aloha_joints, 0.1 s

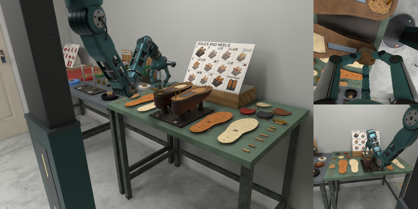R joints -18 24 113 -23 -102 -157, 502 91 184, 0 -1 -100, -96 30 0, 35, tips 0 -23 152, 23 13 152, -24 14 153. Torso joints 732. Base. Camera -367 -828 553, 63 69 -35, 72 -69 -6
[-0.312, 0.412, 1.979, -0.396, -1.774, -2.740, 0.24, 0.000, -0.023, 0.152, 0.023, 0.013, 0.152, -0.024, 0.014, 0.153, 0.732, 0.000, 0.000, 0.000]

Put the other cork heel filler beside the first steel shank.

[-0.312, 0.404, 1.973, -0.396, -1.761, -2.735, 0.14, 0.000, -0.021, 0.152, 0.019, 0.011, 0.151, -0.020, 0.012, 0.151, 0.732, 0.000, 0.000, 0.000]
